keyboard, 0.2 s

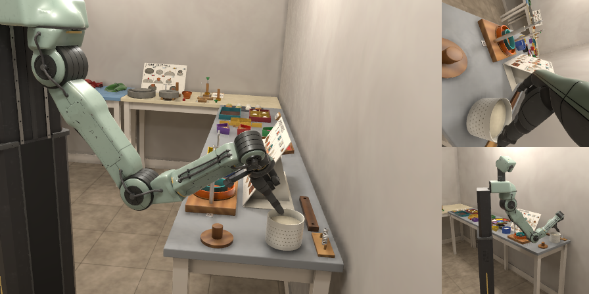R 184 485 1090, 56 83 8, -14 -1 99, 79, tips 19 -11 148, 19 122 149, 8 53 89, -13 49 80. Base. Camera 632, 2 29 96, 100 -5 0

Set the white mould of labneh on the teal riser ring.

> d21 f13 s4
